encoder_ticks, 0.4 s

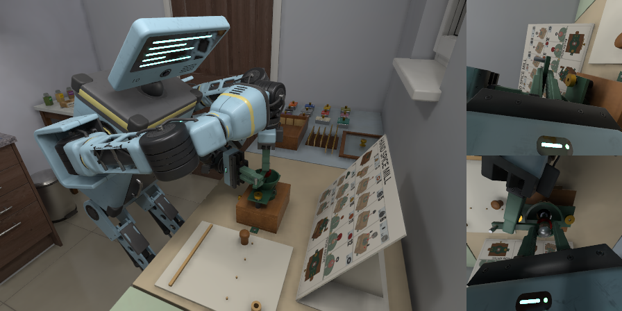R joints 133 10 -85 82 102 -98 -123, 508 4 185, 0 0 -100, -29 96 0, 32. L joints 138 3 -124 124 1 -94 38, 507 -62 164, 93 -37 0, 0 1 -100, 8. Torso joints 371. Base. Camera 704 -645 577, -37 80 -48, 91 41 -3
3561,2159,1075,2980,3213,931,647,32,3622,2082,632,3459,2057,984,2475,8,371,0,0,2048

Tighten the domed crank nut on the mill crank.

3544,2156,1101,2979,3190,911,319,12,3623,2082,632,3460,2057,983,2475,0,371,0,0,2048
